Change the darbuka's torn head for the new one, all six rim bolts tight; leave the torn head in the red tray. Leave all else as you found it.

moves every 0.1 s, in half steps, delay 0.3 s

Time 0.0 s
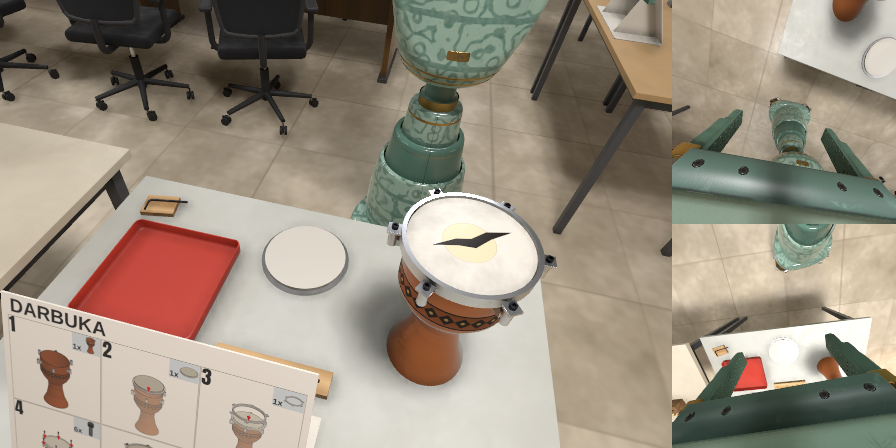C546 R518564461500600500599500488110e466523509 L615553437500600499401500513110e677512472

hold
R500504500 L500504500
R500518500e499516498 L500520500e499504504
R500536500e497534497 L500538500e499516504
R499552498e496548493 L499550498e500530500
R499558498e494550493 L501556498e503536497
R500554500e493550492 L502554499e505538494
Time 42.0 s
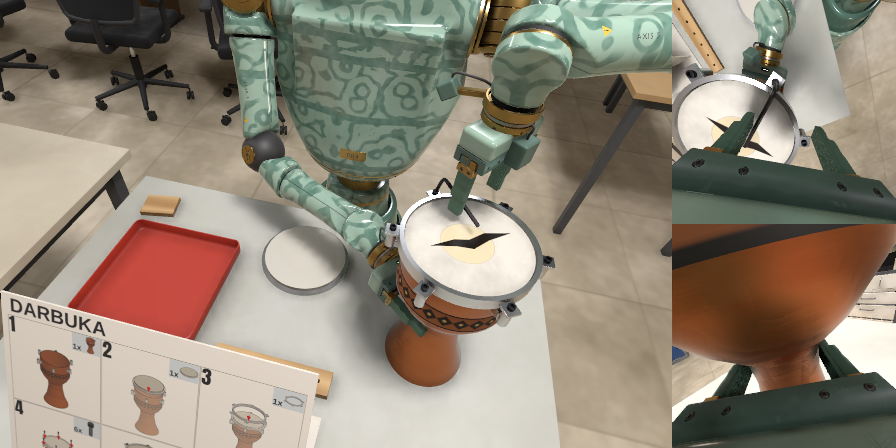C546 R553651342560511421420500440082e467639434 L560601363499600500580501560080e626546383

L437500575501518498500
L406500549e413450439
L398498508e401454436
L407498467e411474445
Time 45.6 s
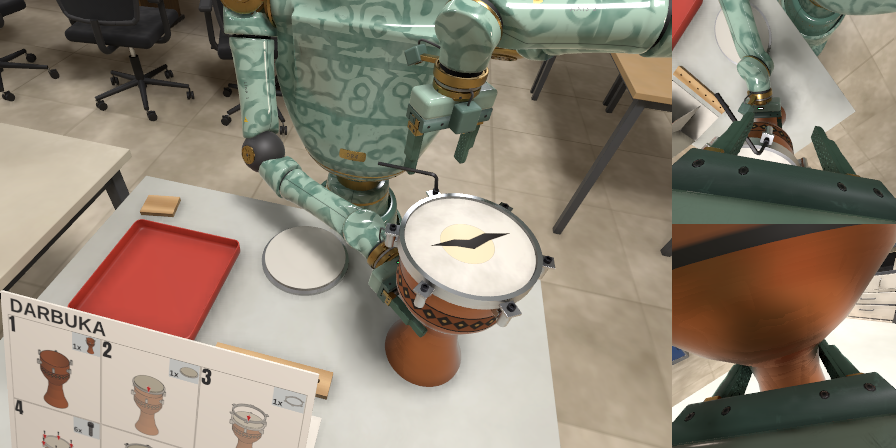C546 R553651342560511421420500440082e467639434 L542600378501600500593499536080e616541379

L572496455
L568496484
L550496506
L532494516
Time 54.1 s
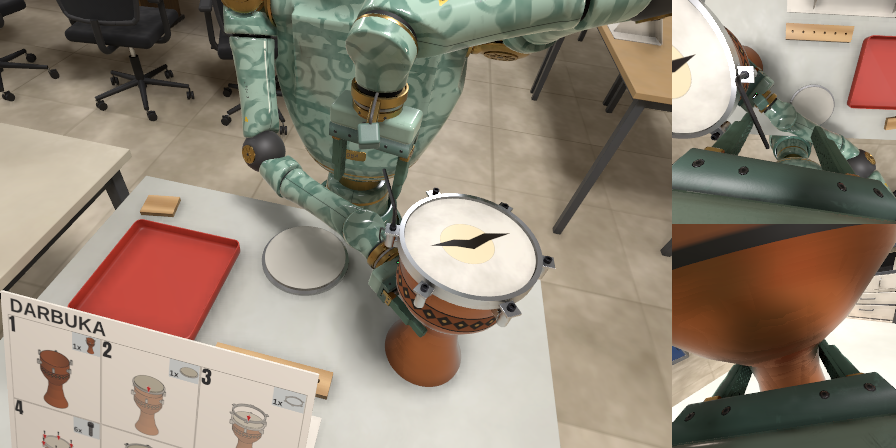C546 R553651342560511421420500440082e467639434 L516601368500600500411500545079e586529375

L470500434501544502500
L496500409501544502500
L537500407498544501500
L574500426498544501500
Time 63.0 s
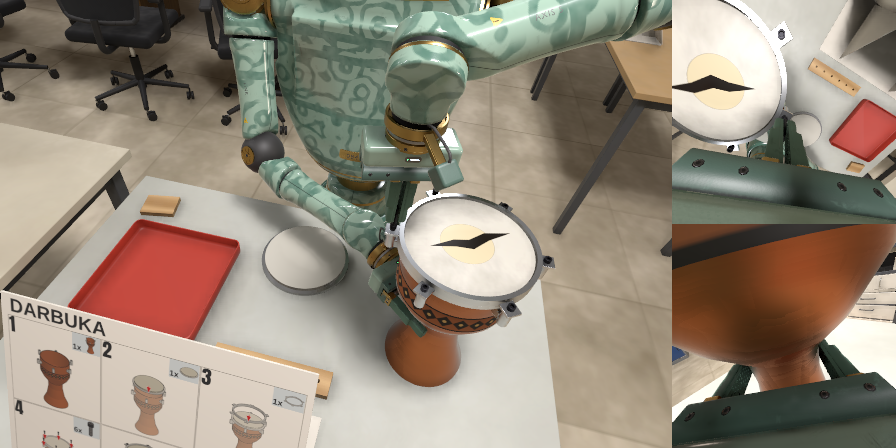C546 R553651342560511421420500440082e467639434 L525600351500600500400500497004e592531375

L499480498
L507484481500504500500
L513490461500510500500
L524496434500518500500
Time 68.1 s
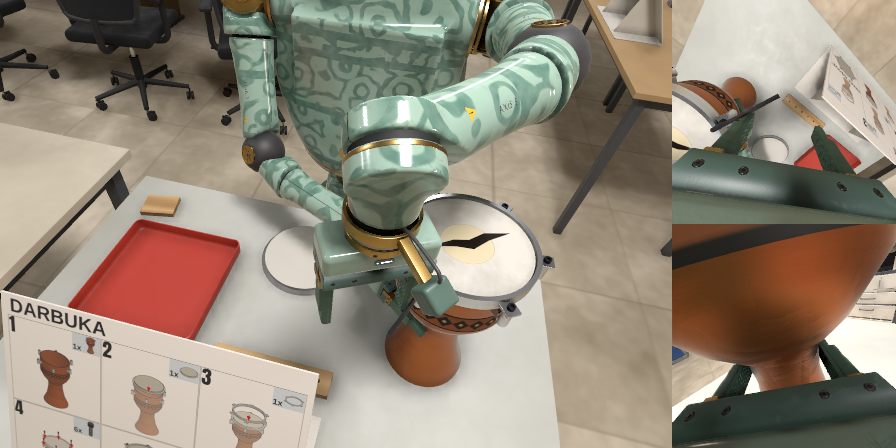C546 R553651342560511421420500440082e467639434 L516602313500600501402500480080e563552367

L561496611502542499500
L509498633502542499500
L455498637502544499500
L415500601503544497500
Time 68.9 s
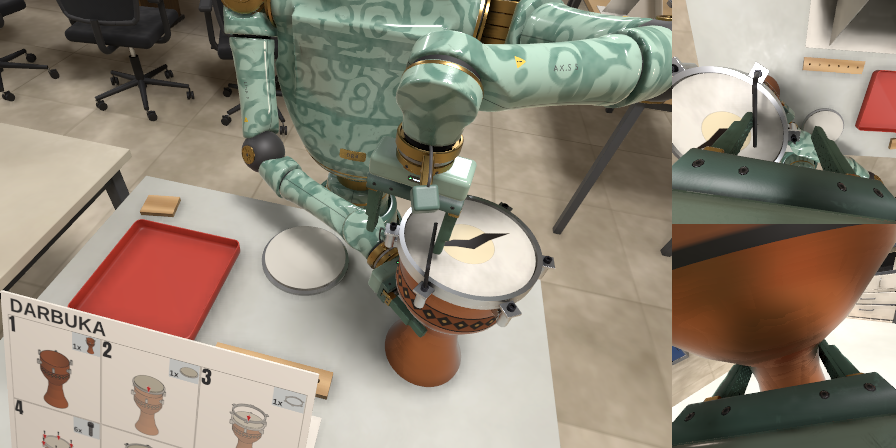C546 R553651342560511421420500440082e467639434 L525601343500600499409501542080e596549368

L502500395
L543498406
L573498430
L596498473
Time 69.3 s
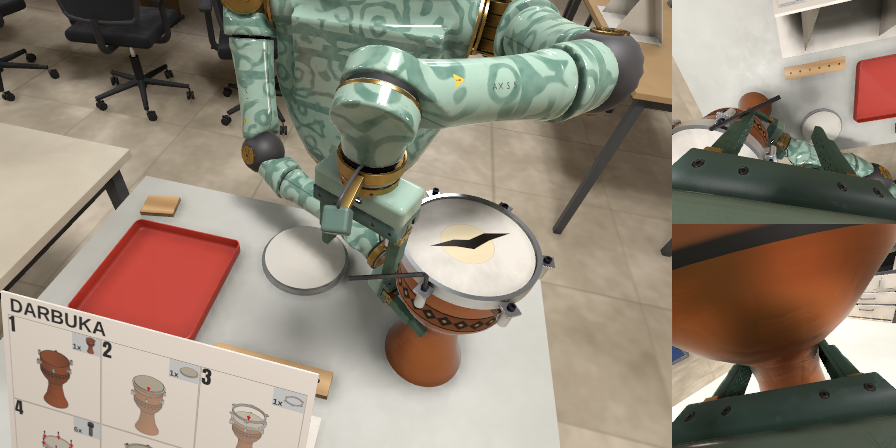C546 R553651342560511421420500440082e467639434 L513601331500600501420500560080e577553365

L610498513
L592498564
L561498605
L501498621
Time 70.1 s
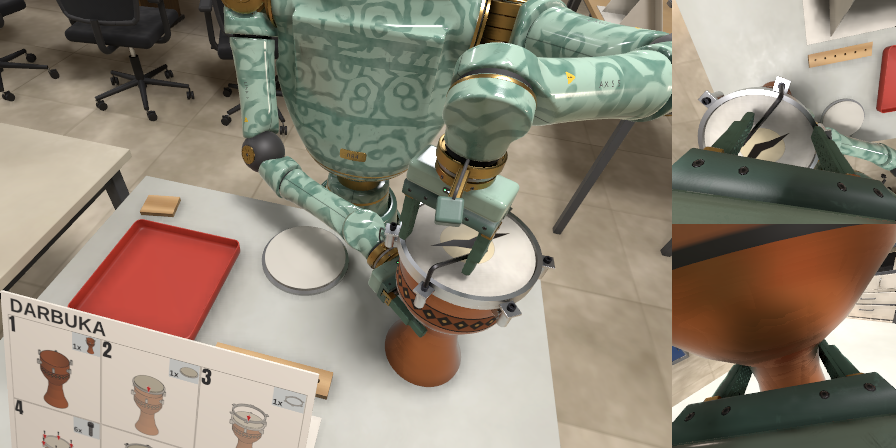C546 R553651342560511421420500440082e467639434 L534601342499600499420500560080e601552369

L420500428
L467498403
L510498395
L550498410
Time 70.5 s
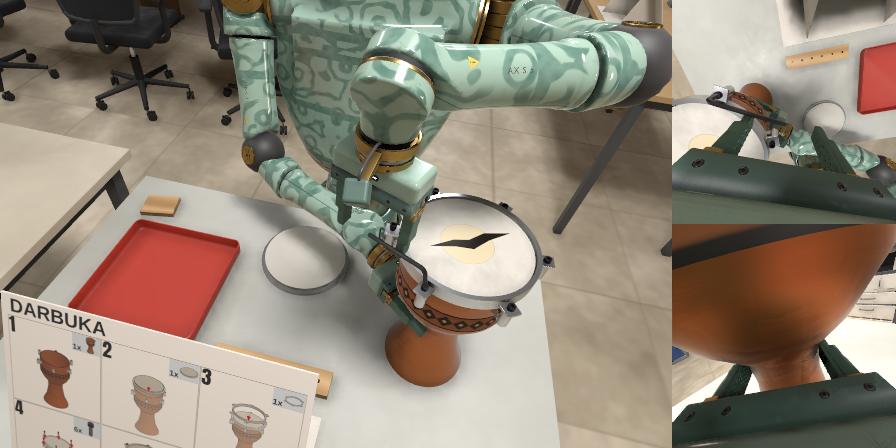C546 R553651342560511421420500440082e467639434 L515601340500600500420500560080e585551366

L577500435
L596498479
L607498524
L587498574
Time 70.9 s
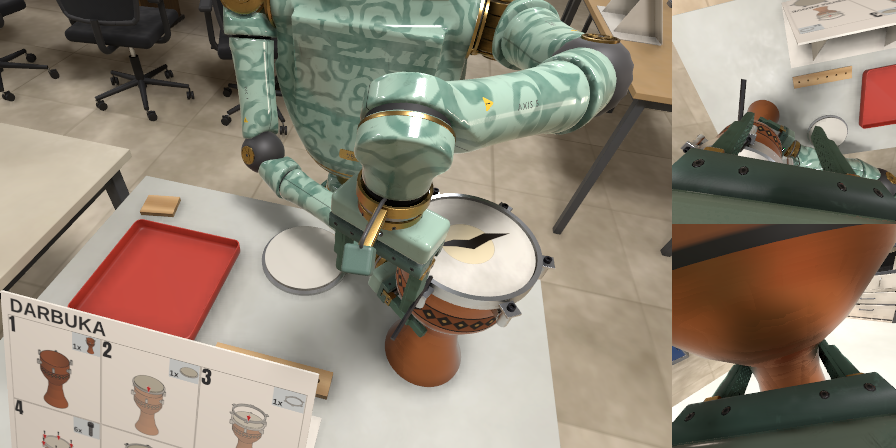C546 R553651342560511421420500440082e467639434 L519601321500600501420499560080e575554365

L550498612
L489498622
L436498607
L399500562
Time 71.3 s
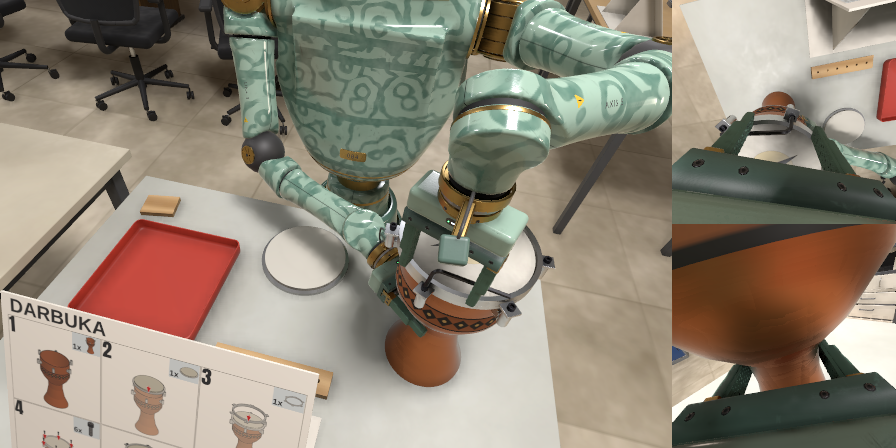C546 R553651342560511421420500440082e467639434 L538601328499600499420500560080e596554367

L384500512
L400500459
L426498420
L474498399
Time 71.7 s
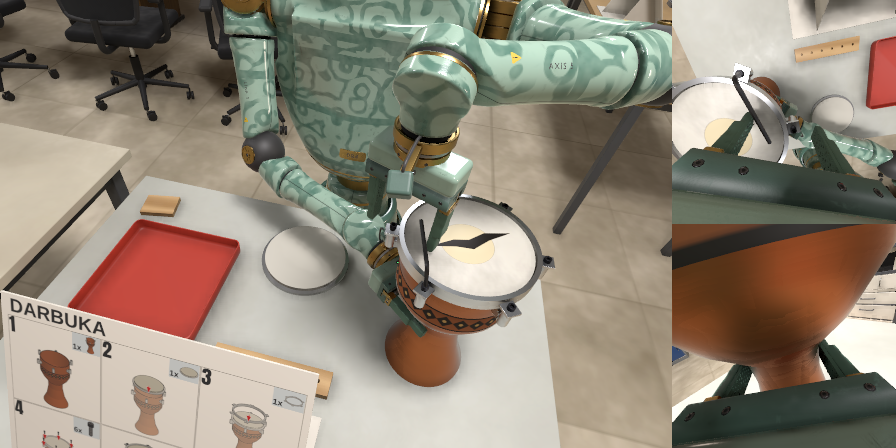C546 R553651342560511421420500440082e467639434 L524601345500600499420500560080e596550368

L516500395
L558500414
L583498444
L601498488
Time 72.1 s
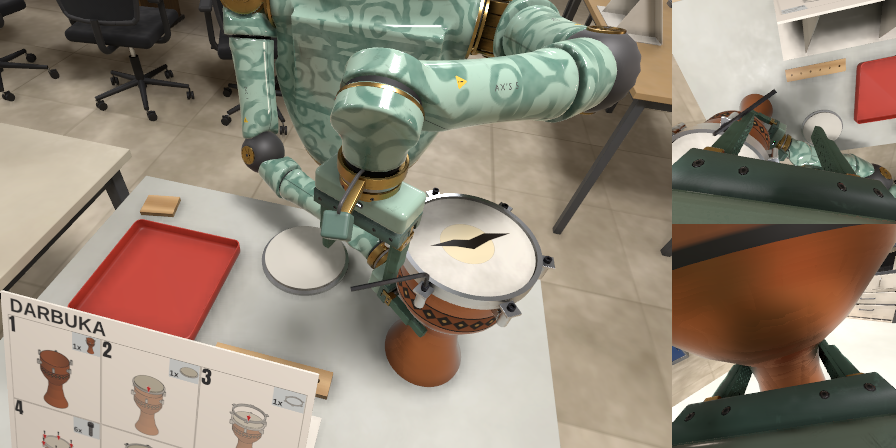C546 R553651342560511421420500440082e467639434 L513601329500600501420500560080e576552366

L605498531
L581498570
L544498591
L505498586
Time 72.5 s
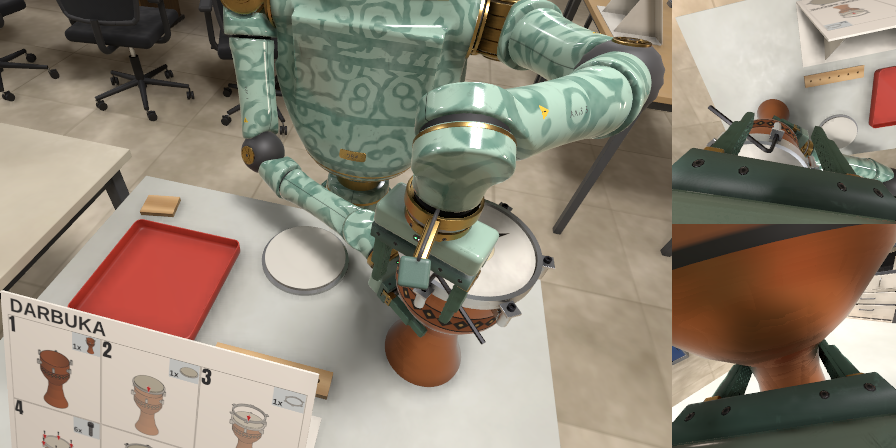C546 R553651342560511421420500440082e467639434 L531601321500600500420500560080e584555365

L480496571
L468494547
L468492526
L478492509
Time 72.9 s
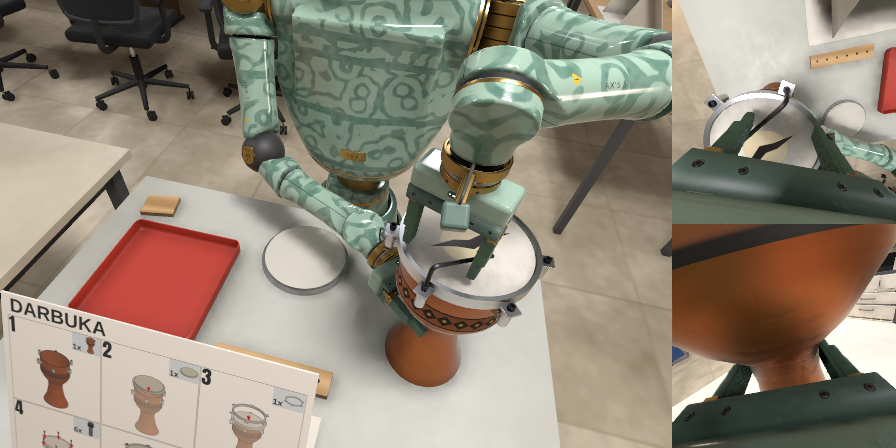C546 R553651342560511421420500440082e467639434 L538601336499600499420500560080e603553369

L489492497
L501494483
L510498470
L511504445490500507500
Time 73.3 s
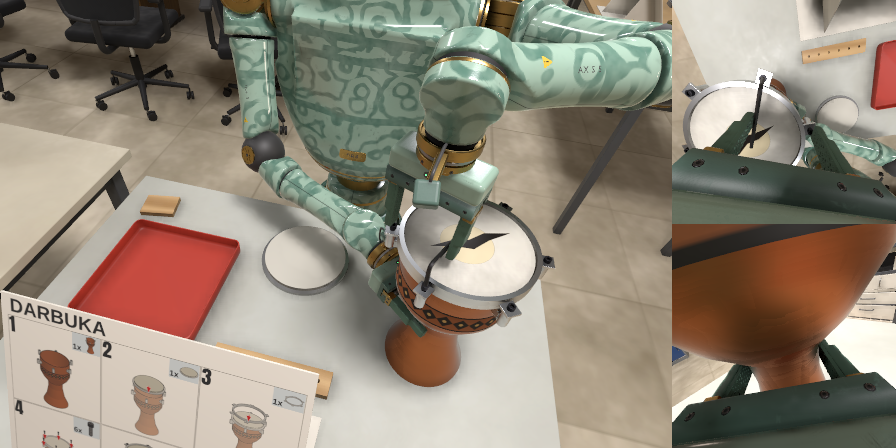C546 R553651342560511421420501440082e467639434 L533599341500600500420500560080e600550369

L504508424477500515500
L502506439479500515500
L500502473
L498498494
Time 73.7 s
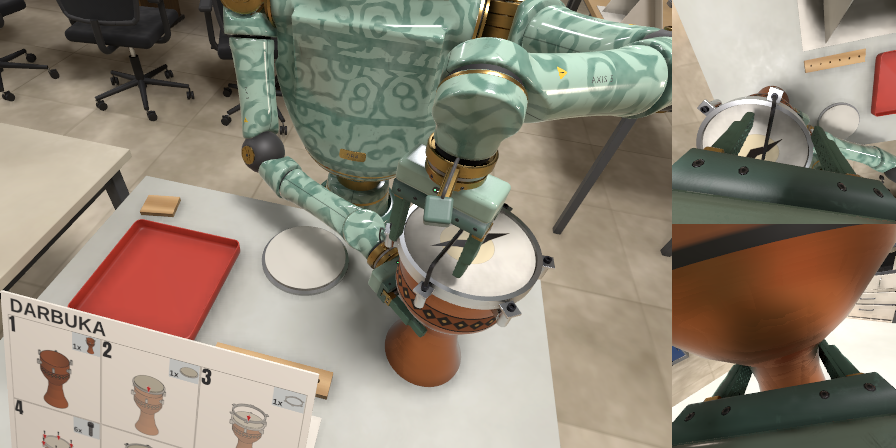C546 R553651342560511421420501440082e467639434 L534600332496600496420500560080e599552368

hold
L501498502500500500460
L501498502500500500460
L501498502500500500460
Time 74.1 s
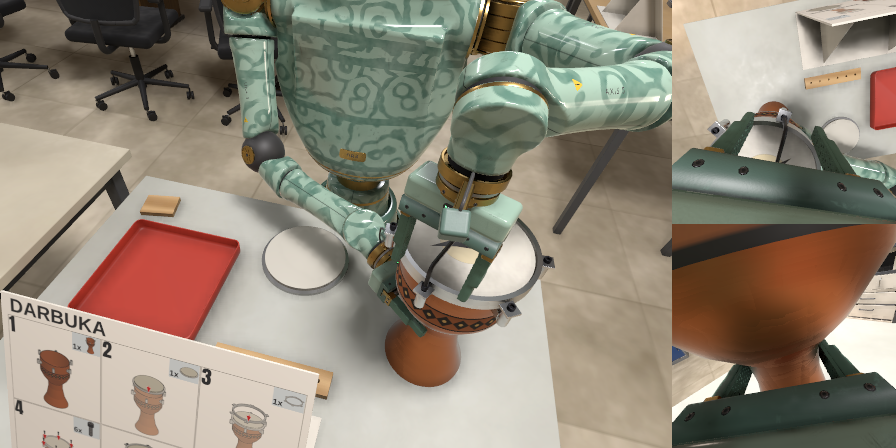C546 R553651342560511421420501440082e467639434 L534600326492599489420500560080e601556368

L501498502500500500460
L501498502500500500460
hold
hold
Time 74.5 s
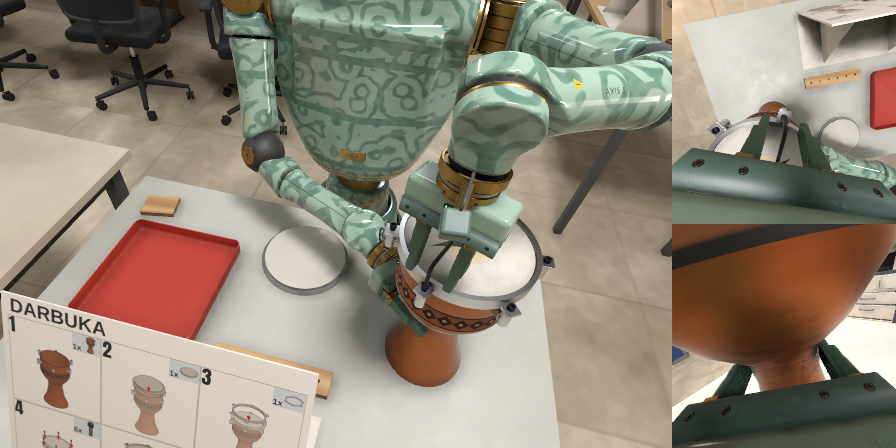C546 R553651342560511421420501440082e467639434 L534600326492599489420500560040e601556368

hold
L498500501500496500500
L496500501506460498500
L494500502511414495500
L492498500517388495500
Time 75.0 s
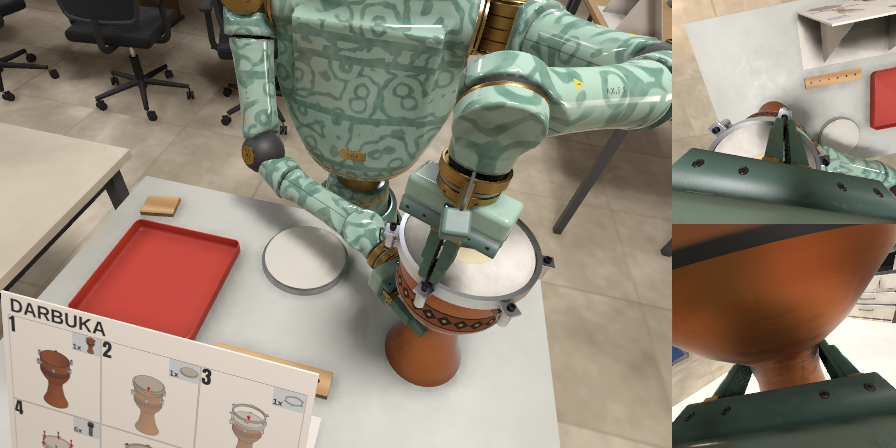C546 R553651342560511421420501440082e467639434 L534600326492599489420500559004e601555368

L491498498518380497500
L493498498511380501500
L495500497502380501500
L495500497500380500500
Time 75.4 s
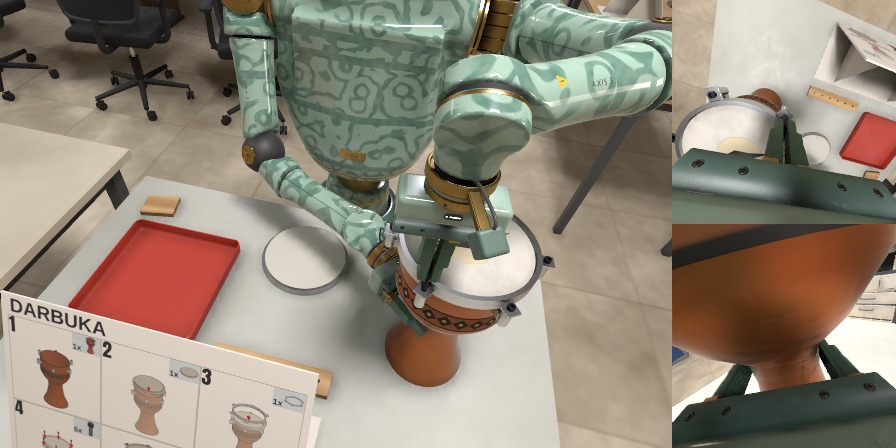C546 R553651342560511421420501440082e467639434 L533600326500600496400500503004e595550368

L496500495500382500500
L497500497498418501500
L499500498498464501500
hold
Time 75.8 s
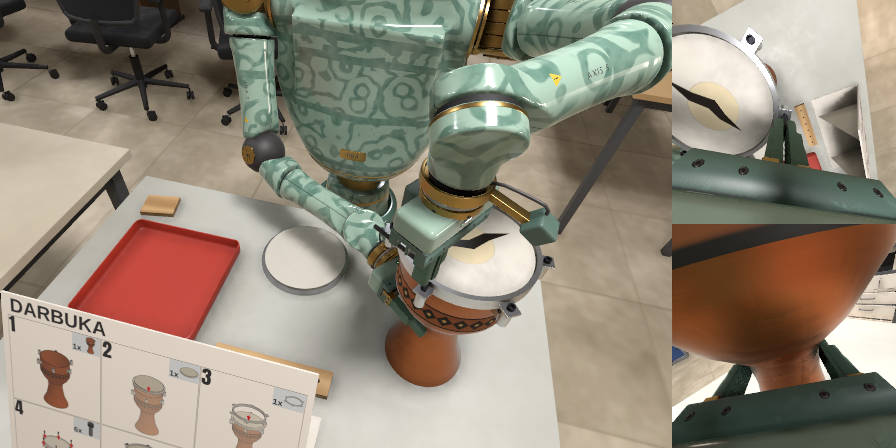C546 R553651342560511421420501440082e467639434 L532600326501600500433501426004e589543369

hold
L501494502
L501488502
L501482502
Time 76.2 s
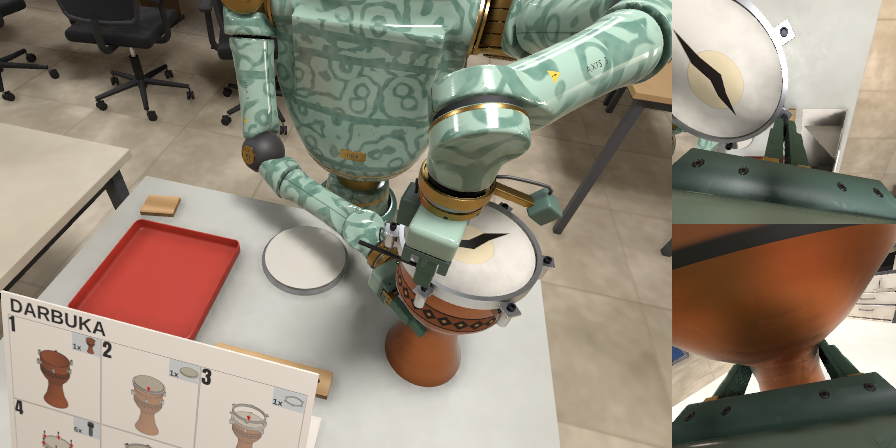C546 R553651342560511421420501440082e467639434 L532600325500600500455501411004e588540370

L502480501500504500500
L513482500500520500500
L529488498500542500500
L552496493501568502500
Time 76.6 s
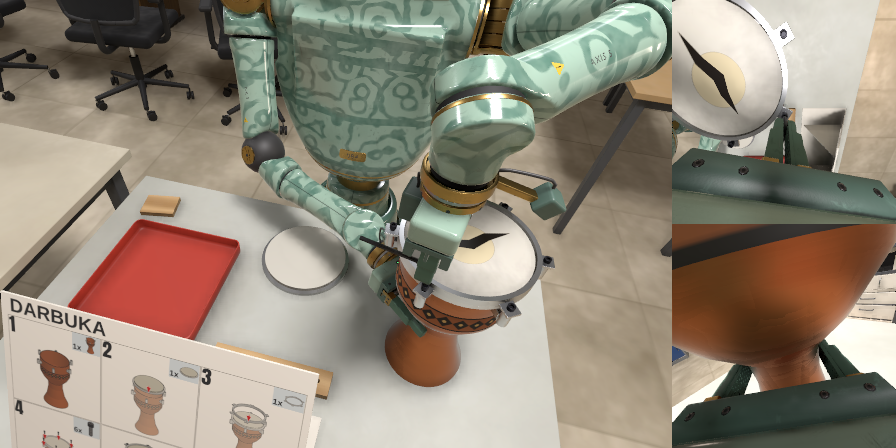C546 R553651342560511421420501440082e467639434 L532598325500600500455500411004e588539370

L572500489501588502500
L580502488500600500500
L580502488499602498500
L574504488501594498500
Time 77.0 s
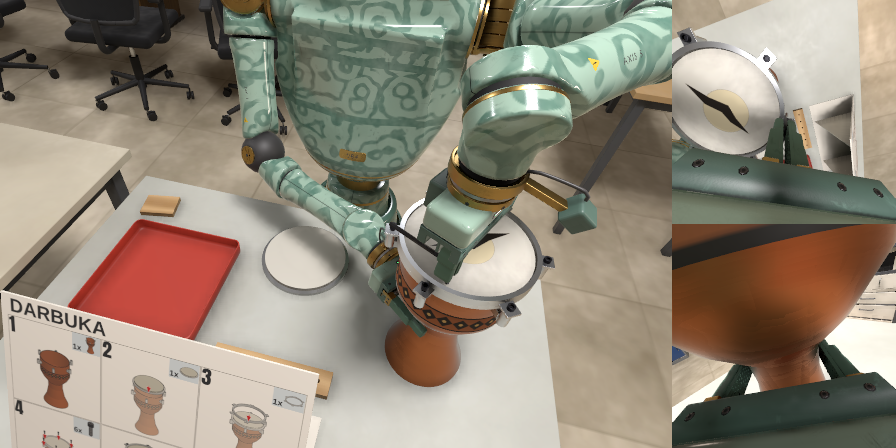C546 R553651342560511421420501440082e467639434 L539596324499600500426499433004e594541371

L562506490502582499500
L538512495500562500500
L516516499500540500500
L504512501499520498500
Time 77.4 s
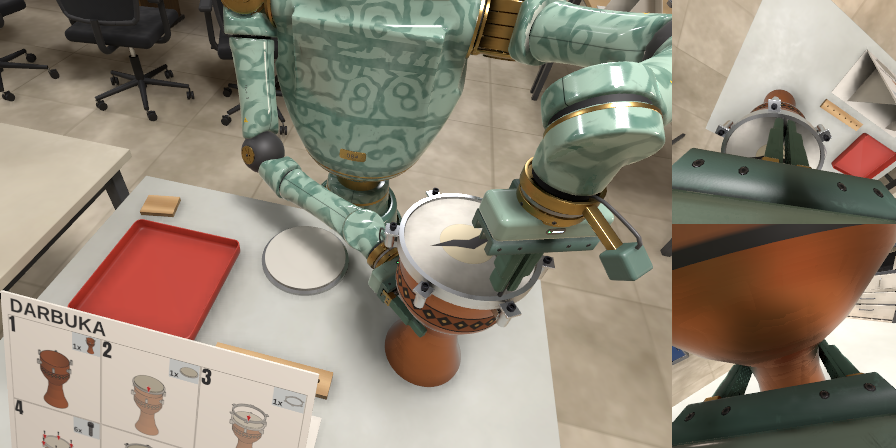C546 R553651342560511421420501440082e467639434 L555597321500600500400500496004e606548371

hold
hold
hold
L498500501
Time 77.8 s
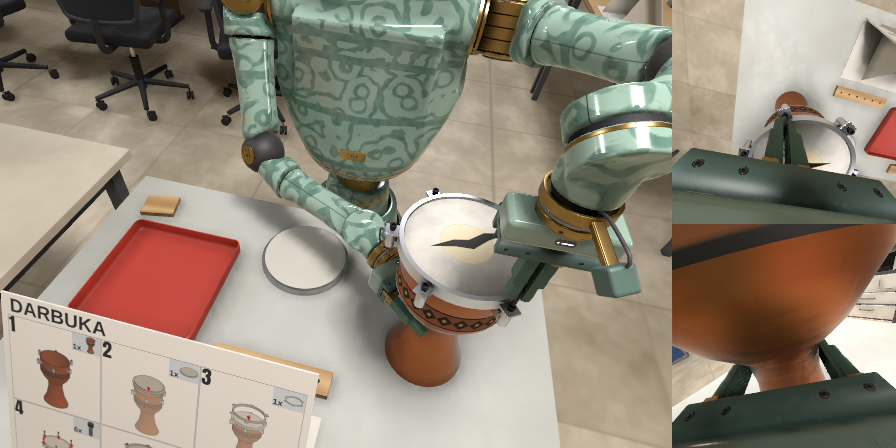C546 R553651342560511421420501440082e467639434 L559600320500600500402500522004e610553372

L498504501
L501506502
L501504502
L501504502
L501506502
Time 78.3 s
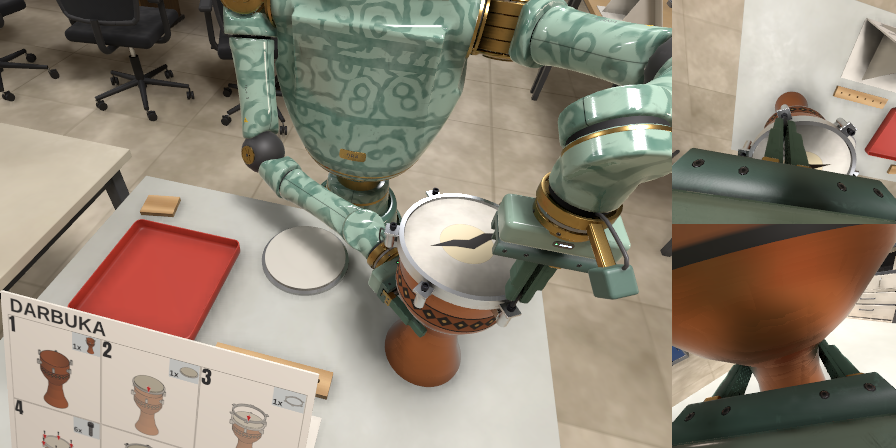C546 R553651342560511421420501440082e467639434 L559600320500600500402500522004e609553372

hold
hold
L498500501500452500500
L494498500500404500500
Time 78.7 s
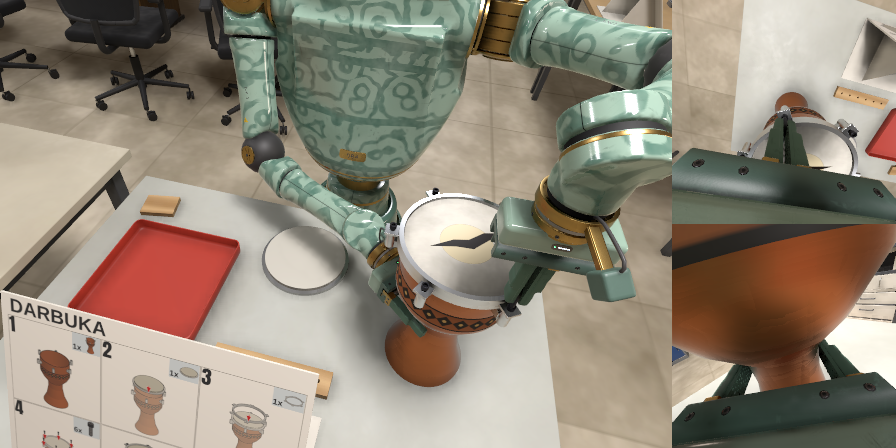C546 R553651342560511421420501440082e467639434 L559601320500600500402500521004e610554372

L493498498500380500500
L493498498500378500500
L494498495498378501500
L496500495498388501540
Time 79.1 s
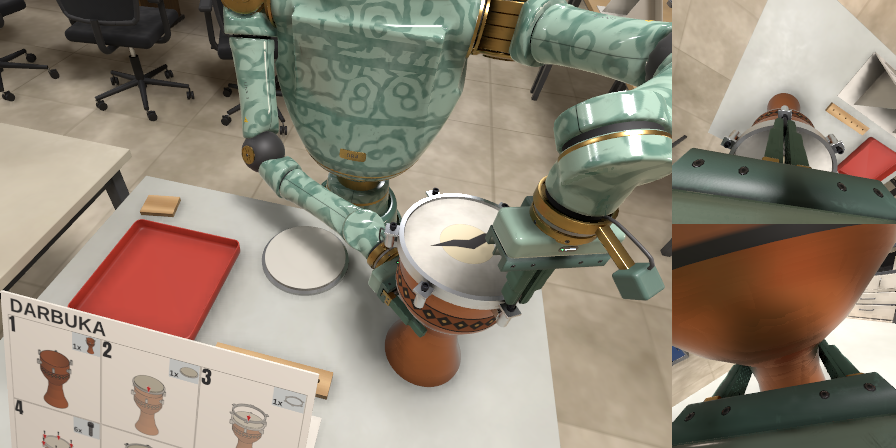C546 R553651342560511421420501440082e467639434 L558601320500600500402500478004e609551372

L497500497498428501540
L498498499498472501540
L500496500498496501537
hold
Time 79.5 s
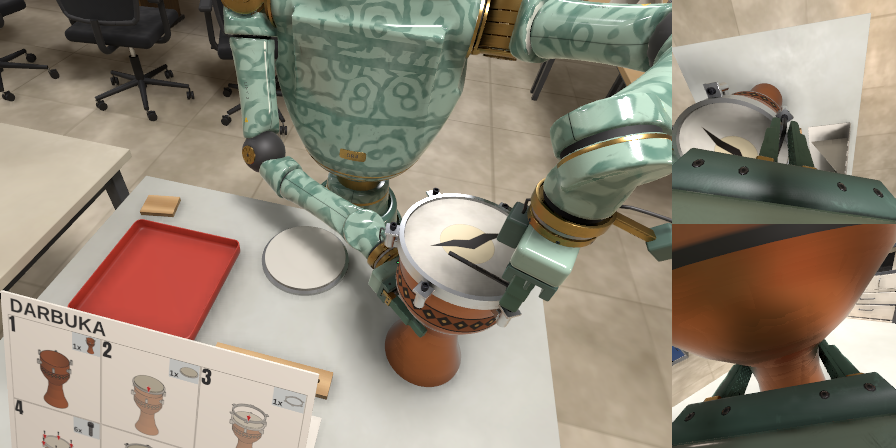C546 R553651342560511421420501440082e467639434 L557601319500600500452500412042e606545373

hold
L493500506500504500500
L455502524500518500500
L417502535500534500500
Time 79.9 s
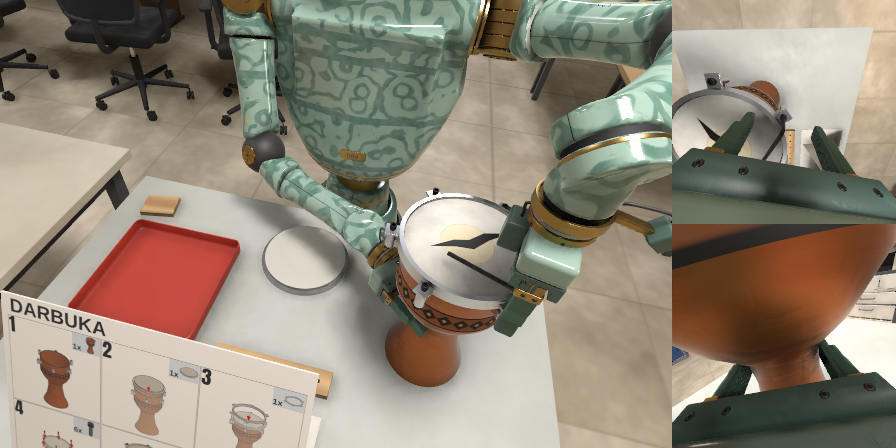C546 R553651342560511421420501440082e467639434 L557601319500600500454500411079e606544373

L410502521500544500500
L430500496500546500500
L454500485500546500500
L464498484500546500500
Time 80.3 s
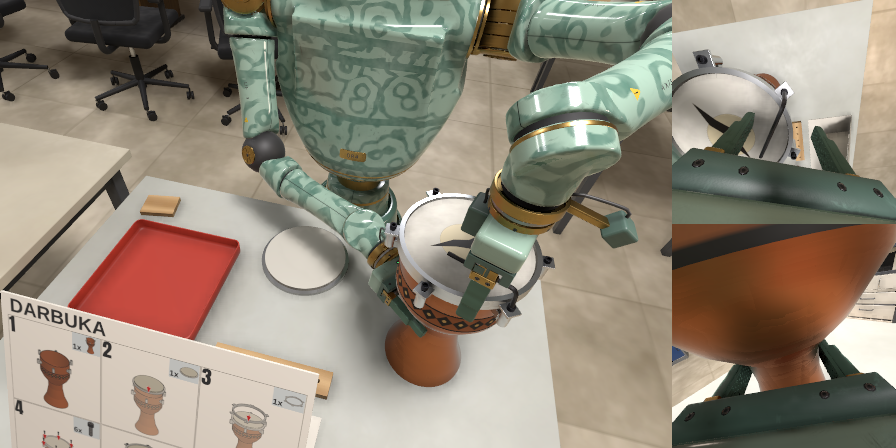C546 R553651342560511421420501440082e467639434 L546601324500600500440500420079e603544372

L472498475500544500500
L477498465500544500500
L493498448498544501500
L515498439498546501500
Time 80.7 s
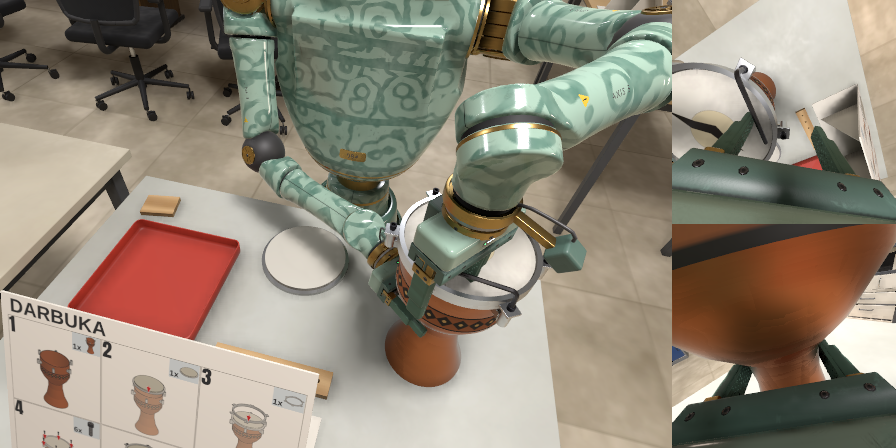C546 R553651342560511421420501440082e467639434 L536601320500600500417500444080e592547368

L552500445500546500500
L584500460500544500500
L600498493498544501500
L597498531498544501500
